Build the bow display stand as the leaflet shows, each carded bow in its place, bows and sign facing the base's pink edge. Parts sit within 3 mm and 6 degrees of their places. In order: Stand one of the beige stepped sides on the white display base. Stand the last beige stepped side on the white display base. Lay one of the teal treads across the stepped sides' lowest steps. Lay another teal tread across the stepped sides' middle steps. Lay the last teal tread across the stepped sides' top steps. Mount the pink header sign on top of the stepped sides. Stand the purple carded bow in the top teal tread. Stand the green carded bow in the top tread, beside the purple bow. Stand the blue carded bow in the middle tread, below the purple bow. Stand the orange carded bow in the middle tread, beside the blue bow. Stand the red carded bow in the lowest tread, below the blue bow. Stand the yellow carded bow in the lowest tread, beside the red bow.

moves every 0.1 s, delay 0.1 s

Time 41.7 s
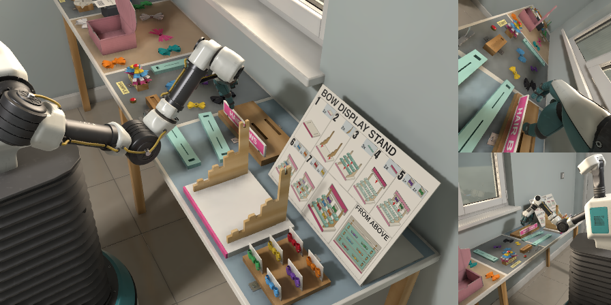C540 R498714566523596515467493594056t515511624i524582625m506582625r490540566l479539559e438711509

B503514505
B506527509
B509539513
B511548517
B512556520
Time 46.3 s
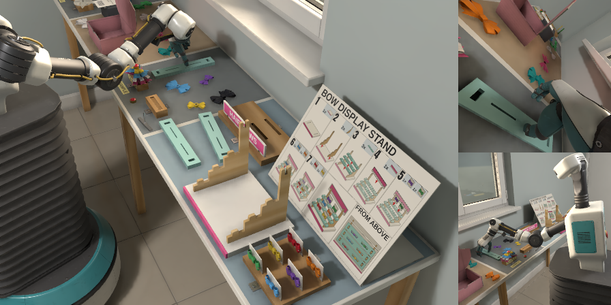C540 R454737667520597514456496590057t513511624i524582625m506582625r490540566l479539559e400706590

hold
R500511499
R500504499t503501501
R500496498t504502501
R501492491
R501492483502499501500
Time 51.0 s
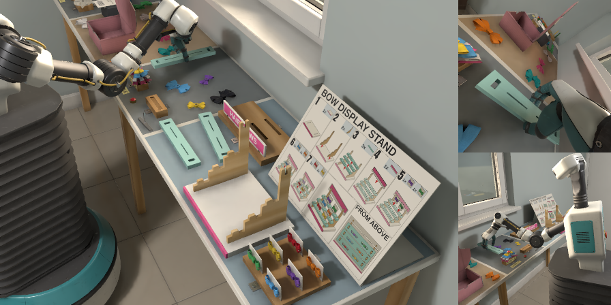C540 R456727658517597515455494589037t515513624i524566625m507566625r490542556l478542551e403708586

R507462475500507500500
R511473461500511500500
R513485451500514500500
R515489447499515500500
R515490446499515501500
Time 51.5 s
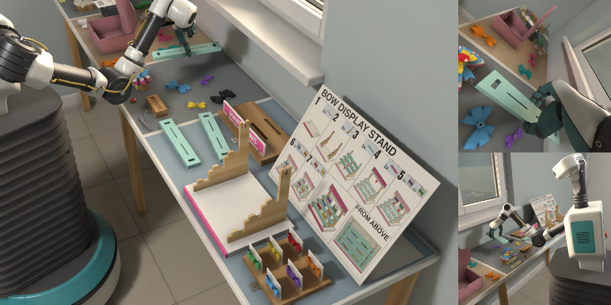C540 R462713640520597512472494596037t515513624i524566625m507566625r490542556l478542551e408711579

R515490446500516501500
R515491446500516500500
R515491447499515500500
R515490448499515500500
R514490450499514500500
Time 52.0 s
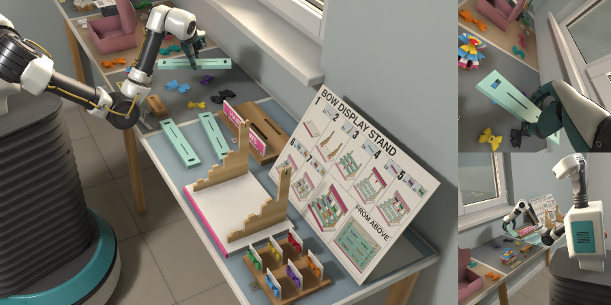C540 R471709611522597506500494600037t515513624i524566625m507566625r490542556l478542551e417718555

R512492458500512500500
R508494469500509500500
R504495482500505500500
R501497493499502500500
hold
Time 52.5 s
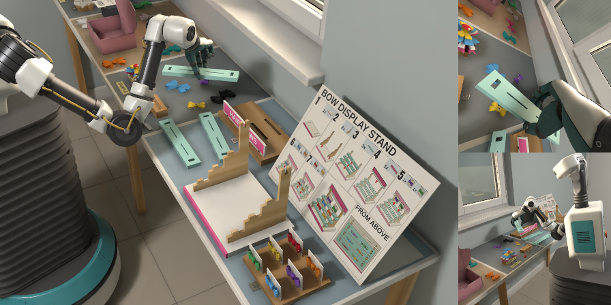C540 R477706594522597502516494598037t515513624i524566625m507566625r490542556l478542551e423716532

hold
R499498500500500500500
B497499495
B488496482
R498497499 B476493465
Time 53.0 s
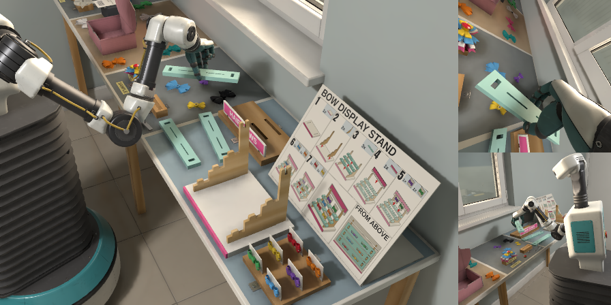C540 R477707592522598501518495598037t515513624i524566625m507566625r490542556l478542551e423716531

B465490449
B458488440
B457488438
B462489444
B470491455
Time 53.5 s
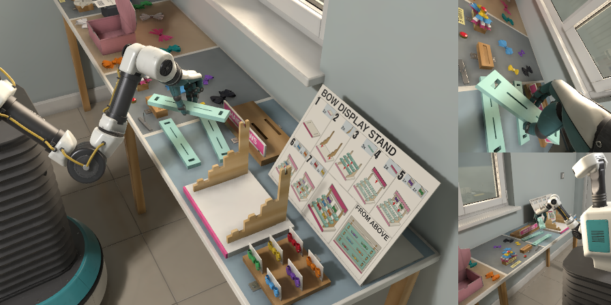C540 R469706541522597497537494593037t515513624i524566625m507566625r490542556l478542551e407715495

B481495472
hold
hold
hold
hold
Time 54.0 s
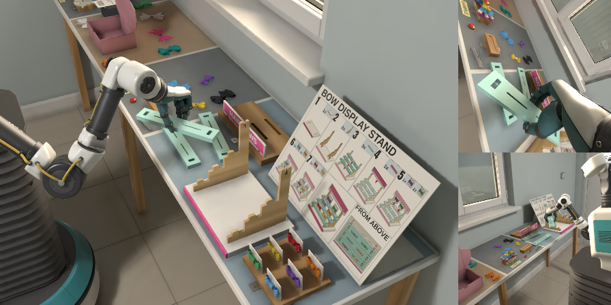C540 R465706527522598495543495590037t515513624i524566625m507566625r490542556l478542551e396716481

Rm500494498r500501500
hold
hold
hold
hold
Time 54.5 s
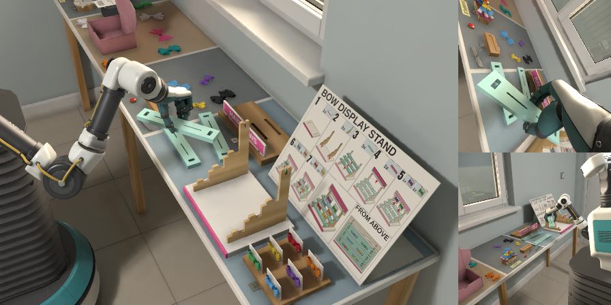C540 R465706526522598495543495590037t515513624i524566625m507566625r490543556l478542551e396716481

hold
R503498491500503500500
R507498479500507500500
R513498465500511500500
R518499457500514500500
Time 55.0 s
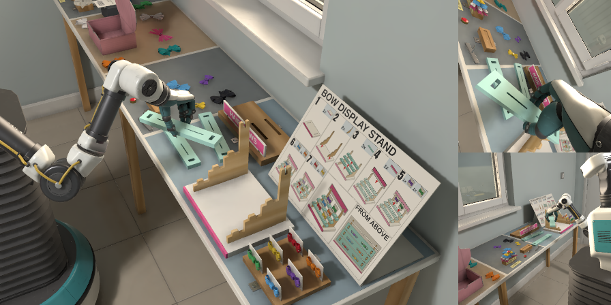C540 R467706520521598494549495587037t515513624i524566625m507566625r490543556l478542551e396714476

R521500451499516500500
R521503449499517500500
R521506449499518499500
R520510450500518499500
R520513450500517500500
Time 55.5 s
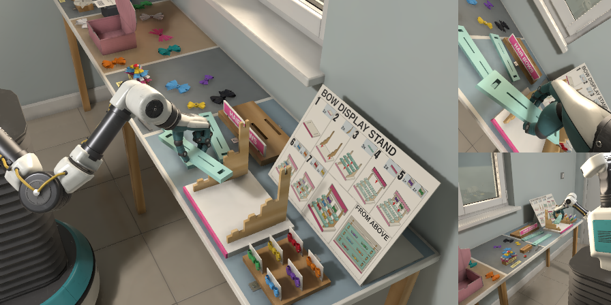C540 R479709494518598487573496568037t515513624i524566625m507566625r490543556l478542551e393705457

R520516452499517500500
R520521460499515500500
R518524470499512499500
R514523484499507499500
R509519496
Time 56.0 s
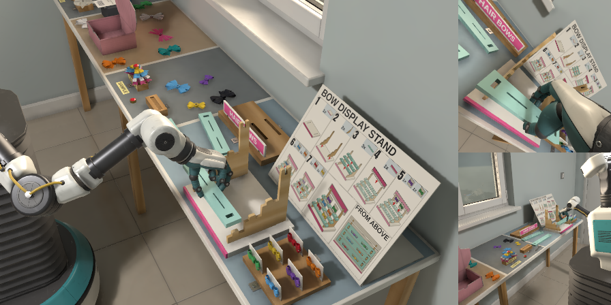C540 R490720473514598483588496547037t515513624i524566625m507566625r490543556l478542551e390703452

R504510502
hold
hold
hold
hold
hold
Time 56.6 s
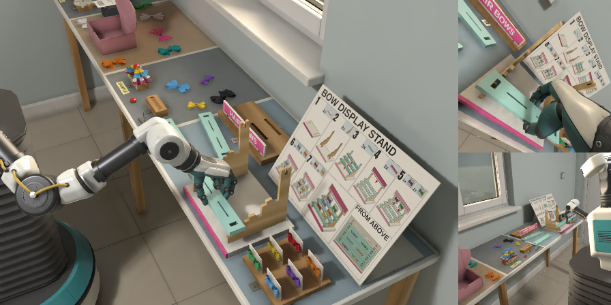C540 R492725472514597482588496546037t515513624i524566625m507566625r490543556l478542551e391706455

hold
R500499501
R501501500500500501500
R501503500
R500503501
R499501501
hold
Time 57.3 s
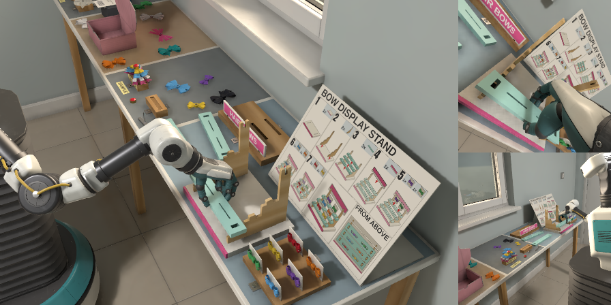C540 R493726473513598482588497546037t515513624i524566625m507566625r490543556l478542551e392707457

R499499499
R499500499
R499500500
R498500501
R498500501
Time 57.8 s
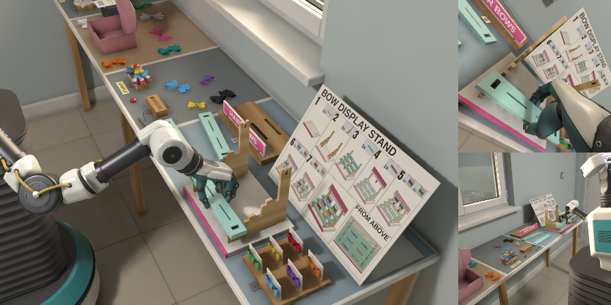C540 R493727472513598482588497546037t515513624i524566625m507566625r490543556l478542551e391707457

R498500501
R499501501t502514499m499495499
R499503501
R500503501
R500502501
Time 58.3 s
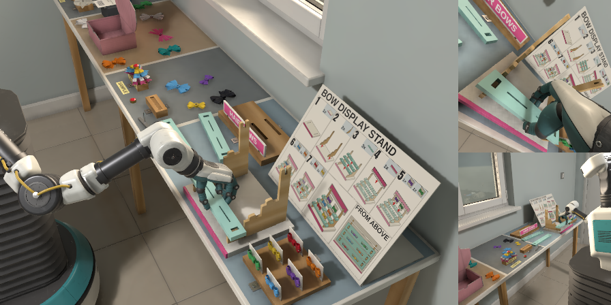C540 R493729473513598482588497546037t516514625i524566625m506566626r490543556l478542551e391708457

R499500501
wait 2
R499498501t501511499i499496499m500496499
Rt500504500i500499500m500499500
Rt500499500i500501500m500501500
Rt500497500i500503500m500503500
Rt500495500i500505500m500505500
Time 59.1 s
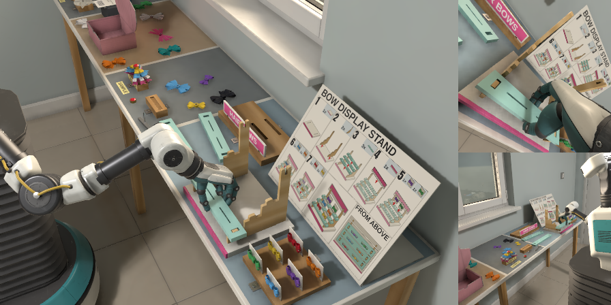C540 R493730473513597482588497547039t515512625i524566626m506566626r490543556l478542551e391708458

R499497500t500488499i500518500m500519499r500498503l501498502
Rt500492500r500497504l500499503
Rt500500499m500511500r500498506l501498506
Rt500506500m500503500l500499504
hold
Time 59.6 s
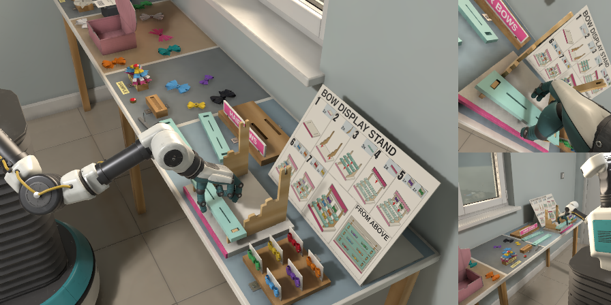C540 R493730473513598482588497547067t515503624i524584626m506585625r490540560l478540554e391708458

R498497500r500500502l500500502
R498488500r500500502
R497478501r500500503l501499503
R495469502t500505500i500498500m500497500r500500501l500500501
R493465506500501500500t500503500i500497500r500500501l500500501
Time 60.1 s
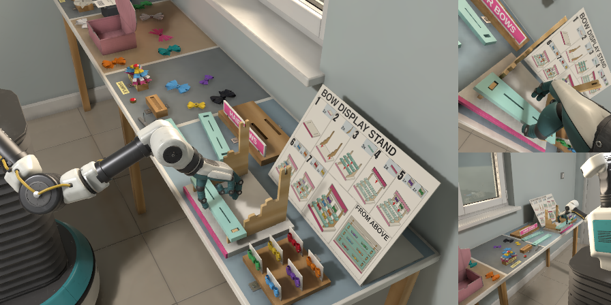C540 R493726473513597482588497546062t515508624i524585626m506585626r490540565l479539559e392707457

R490469518500502499500t500504500i500498500
R487478532500502499500t499500500
R485482543500502500500
R485481549500503500500
R486483552500503500500
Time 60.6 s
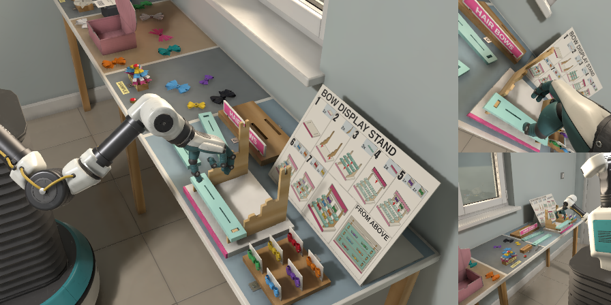C540 R488713484513597482590496544056t515512624i524583626m506582626r490540566l478539559e395708463

R487487554500503500500
R491493555500503500500
R495498555500503500500
R499504555500503500500
R503509555500503500500
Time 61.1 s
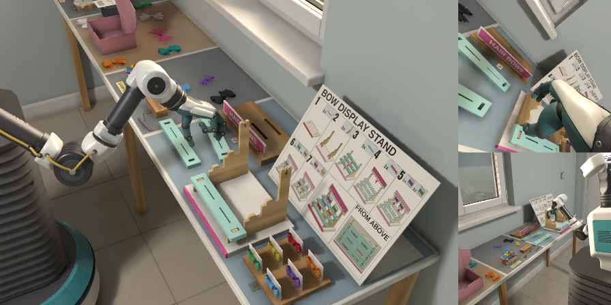C540 R483708512513597481592496539056t515511624i524583626m506582626r490540566l478539559e399715496

R506514553500503500500
R507516552500503499500
R508517551500503499500
R508518550500503499500
R507519544
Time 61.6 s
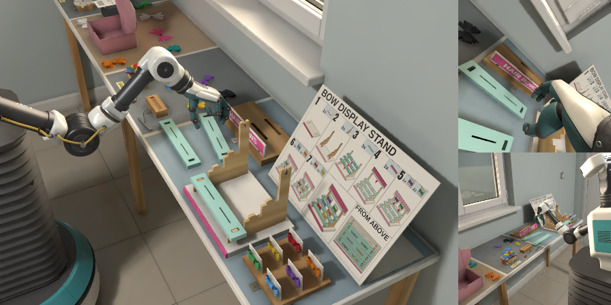C540 R486716541511597481594496533056t515511624i524583626m506582626r490540566l478539559e395714524

R505520536500502499500
R503520522
R501518510
R499511502
R499502501
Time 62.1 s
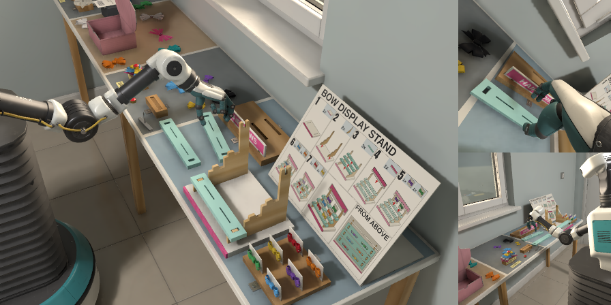C540 R488727556511597480595495530056t515511624i524583626m506582626r490540566l478539559e391712534

hold
hold
hold
R499506500
R499513500
R498520500
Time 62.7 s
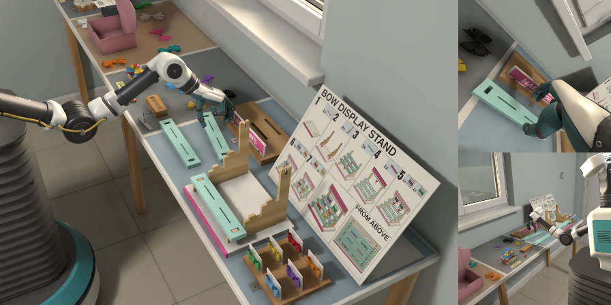C540 R488729557512597481595495531056t515511624i524583626m506582626r490540566l478539559e391713534

R498520500
R498517500
R499510500
R499506501
R499504501
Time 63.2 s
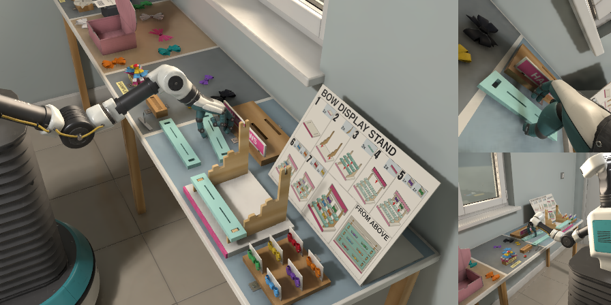C540 R488739556512597480595495531056t515511624i524583626m506582626r490540566l478539559e388716532

hold
hold
Rt501505500i500495500m500495500
hold
Rt501505500i500495500m500495500
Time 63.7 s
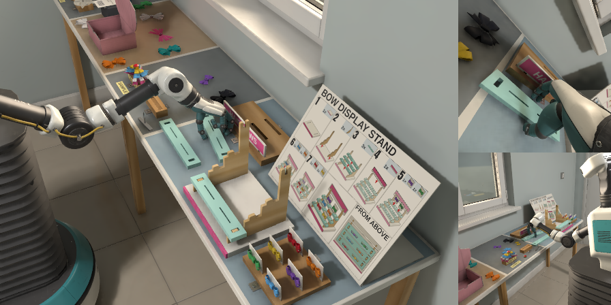C540 R488740557511597480595495531053t514512624i524580626m506580626r490540566l478539559e388716532

R499499500t501505500i500495500m500494500
Ri500495500m500494500
Rt500504500i500494500m500494500
Rt500505500i500494500m500494500
Ri500494500m500494500
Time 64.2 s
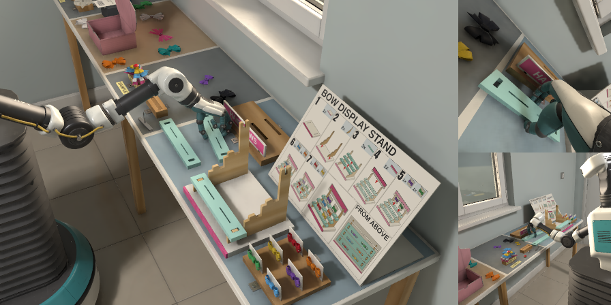C540 R488740557511597480595495531041t515516624i524572626m506572626r490540566l478539559e388716532

Rt501500500i500497500m500500499
Rt501505499m500498498
Rt501510499i499497499m500496498r500500498l500500498
Rt501514498i499495498m500494498r500500497l501500497
R499498500m500494499
R499493500i499494499r500500497l501501497
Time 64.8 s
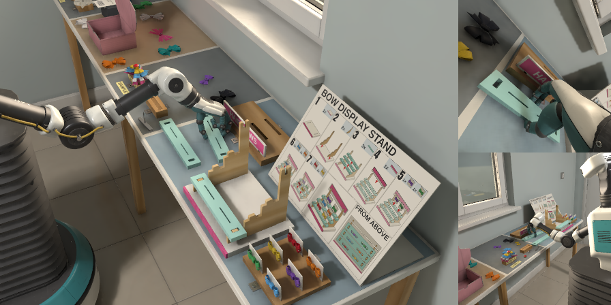C540 R488740556511597480595495531038t514517624i524569625m507570625r490540563l479539557e388716532

R499486500r500500497
R499478501m499494498l500500498
R498474501r500500497l500500498
R498477500t501512499l500500498
R499482500t501513498r500501497l500501498
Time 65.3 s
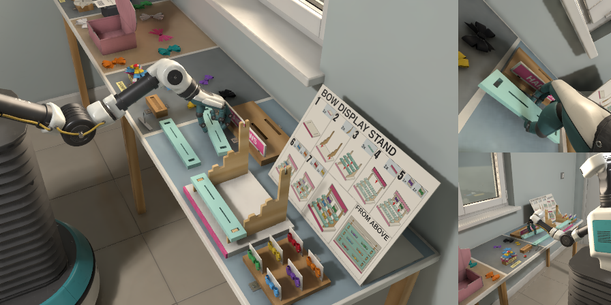C540 R488732557512597481595495531037t515517624i523569626m506570625r490540559l479540554e389714533

R499489500l500501498
hold
Rr499501499l500501499
hold
R499497500
R499489501r500502499
R499478500
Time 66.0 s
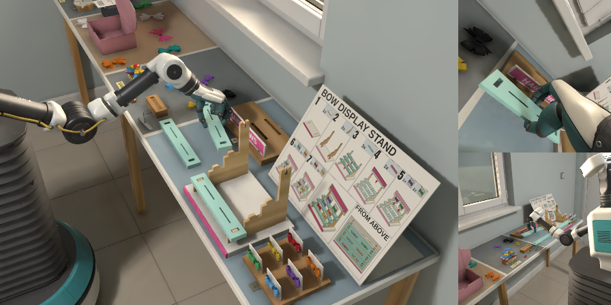C540 R488729556512597480595495531037t515517624i523569626m506570625r490542557l478542551e391713534

R497465495
R495458488499499500500
R491459475499498500500
R487466464500497500500
R486474455500497501500
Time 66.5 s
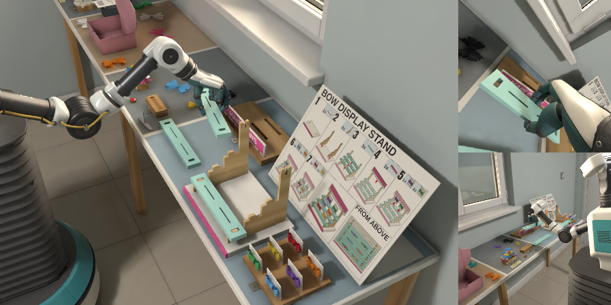C540 R487713551512597480595495532037t515517624i523569626m506570625r490543556l478542551e395709533

R487479452
R491483450499498500500
R495487449499497500500
R499492448499497501500t500513498m500494499
R502495447500497501500
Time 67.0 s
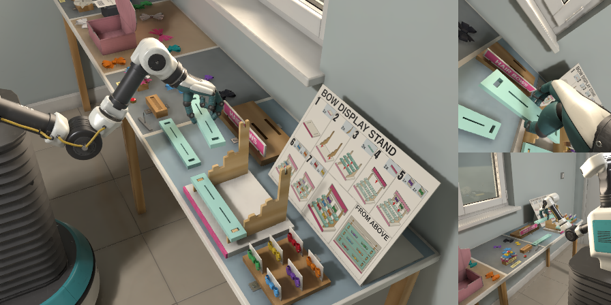C540 R482703526513597480593495537037t515517624i523569626m506570625r490543556l478542551e400712513

R503497447500497500500
R504497447500497500500
R508499449500497500500
R512502450499498500500
R519507453499498500500
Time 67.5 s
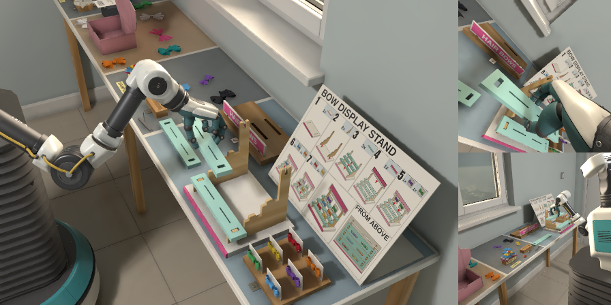C540 R486703498513597480591496542037t514517624i523570626m506570626r490543556l478542551e401709480

R524511458500497500500
R526517468500497500500
R524521478
R517521490
R510517499
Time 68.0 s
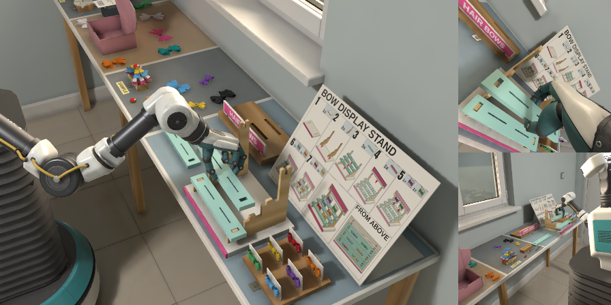C540 R498711478513597481589497545037t514517624i523570626m506570626r490543556l478542551e402702469

R504508502
hold
R498498501
hold
hold
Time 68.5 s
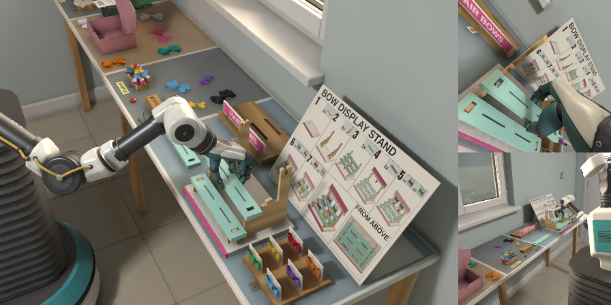C540 R501716477514597480589497545037t514517624i523569626m506570626r490543556l478542551e402703471

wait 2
R499501502499499498500
R500503503499499497500
R500504503
R500502502
R499501501
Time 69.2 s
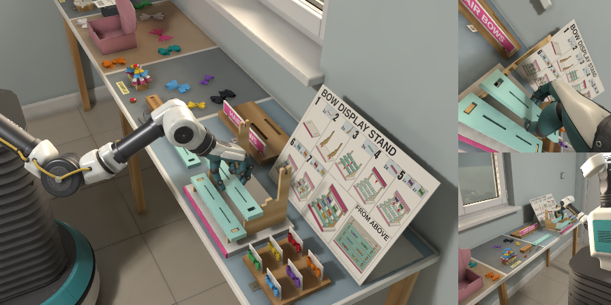C540 R502718478516597480589495546037t514517624i523569626m506570626r490543556l478542551e401705471

R499500500
R499499499
R499499499
R499500500
R498500501
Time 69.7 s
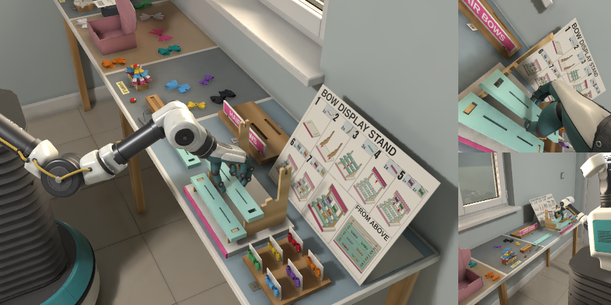C540 R502719478516597480589495546037t514517624i523569626m506570626r490543556l478542551e401705471

R498500501
R498500501
R498501501
R499502501
R500503501
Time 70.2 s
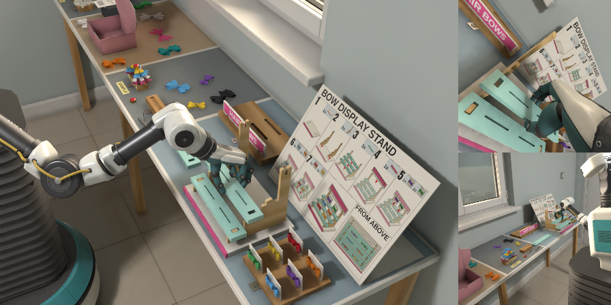C540 R502721478516597480589495546037t514517624i523569626m506570626r490543556l478542551e400706471

R500503501
hold
hold
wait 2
Rt499510499i500496499m500496499
Rt500503500i500499500m500498500
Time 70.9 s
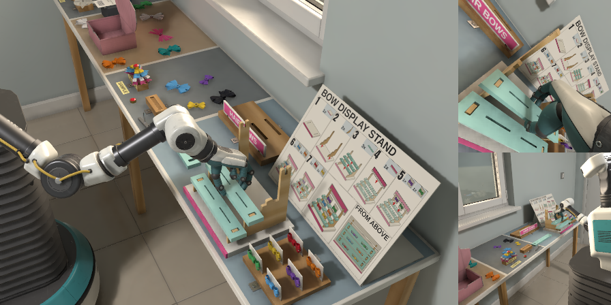C540 R502722478516597480589495546037t514517624i523569626m506570626r490543556l478542551e400706472

R499497500t500499500i500501500m500501500
Rt500497500i500503500m500503500
Rt500496500i500505500m500506500
Rt500493500i500511500m500511500r500498503l501498502
Rt501496500i500509500r500499503l501497503
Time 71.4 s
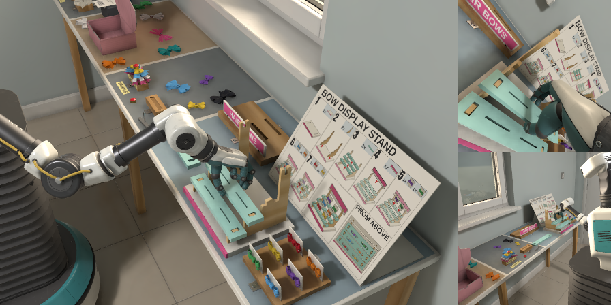C540 R502722478516597480589495546046t514513625i523574626m506574626r490543556l478542551e400706472

Rt501501500m500505499r500498506l500498505
R498496501r500499503
R498489501l500500502
R497479500t500500499i500501500m500501500r500500502l501500502
R494471500t500499500
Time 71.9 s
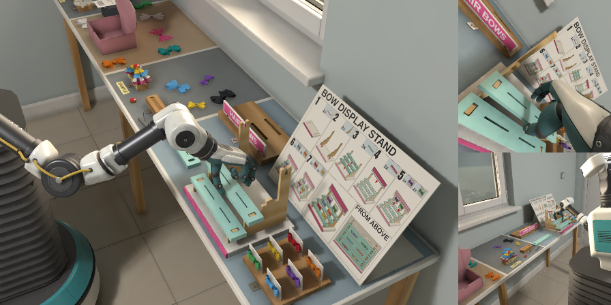C540 R502720478516597480589495546054t515512625i524581626m506581625r490541561l478539556e401706472

R490468503r500500502
R483476512r500500502l500500502
R476486522r500500502
R469495531
R464498537501501500500r500499501
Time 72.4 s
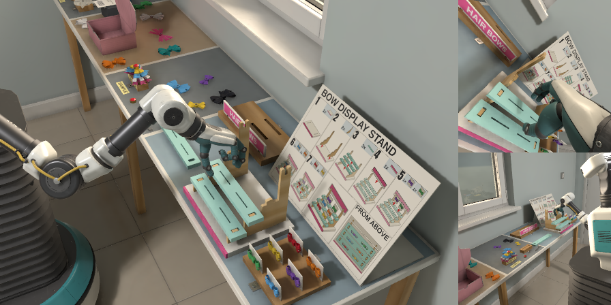C540 R494709484517596479589495546056t515511625i524582626m506582625r490541565l479539559e400705470

R462499540r500499501
R463500541
R466502543501500501500
R470505545
R473508547
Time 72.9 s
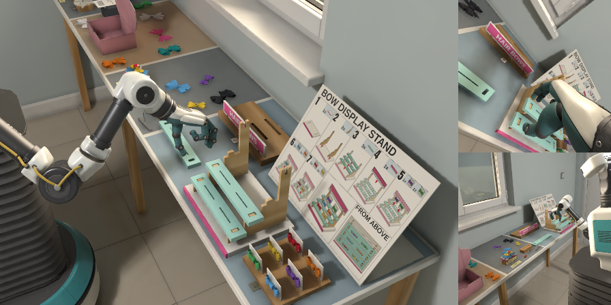C540 R476710505517597481589494545056t515511625i524582626m506582625r490540566l479539559e394717477

R477509549500500501500
R481511550
R484513550501500501500
R486514549
R487515548
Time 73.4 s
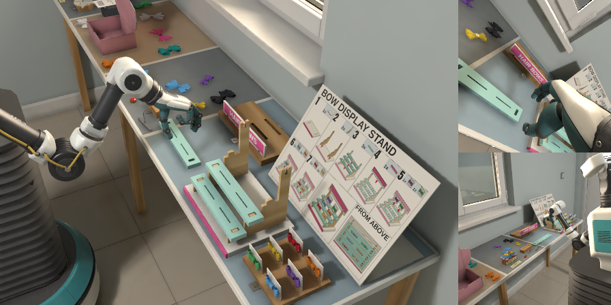C540 R465717530515597482589494545056t515511625i524582626m506582625r490540566l479539559e386727510

R489516543500501500500
R491518535
R494519521
R497518509
R499510502
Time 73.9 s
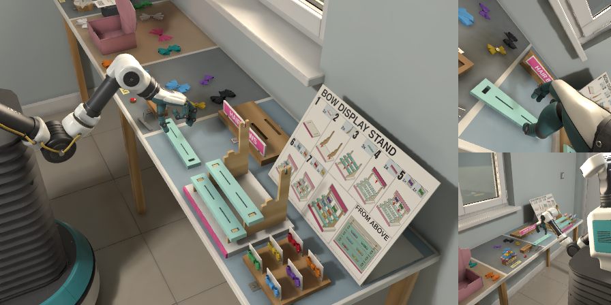C540 R461727548515597482590495544056t515511625i524582626m506582625r490540566l479539559e374728531

hold
hold
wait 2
R498506500
R498513500
R499519500
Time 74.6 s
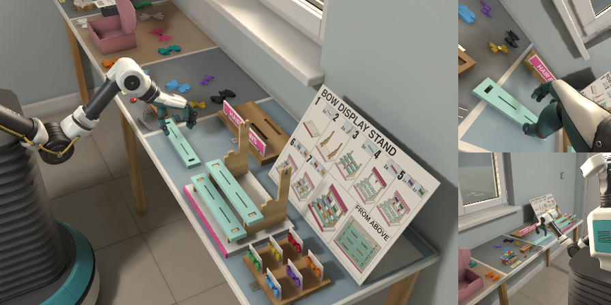C540 R461729548515597482590495544056t515511625i524582626m506582625r490540566l479539559e371730530

R499519500
R499517500
R499512500
R499507501
R499503501
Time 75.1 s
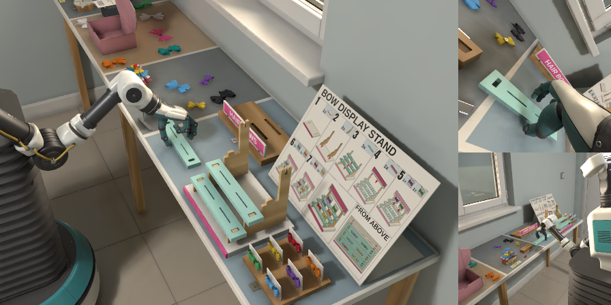C540 R461739548515597482590495544056t515511625i524582626m506582625r490540566l479539559e367733527

hold
hold
Rt500505500i500495500m500495500
hold
Ri500495500m500495500
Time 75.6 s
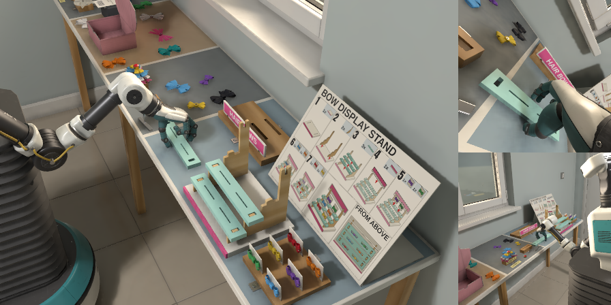C540 R461740548515597482590495544052t514512625i524579626m506579625r490540566l479539559e367733527

Rt501505500i500494500m500495500
Ri500494500m500495500
Rt501505500i500494500m500495500
Rt501505500i500494500m500495500
Rt501505500i500494500m500495500
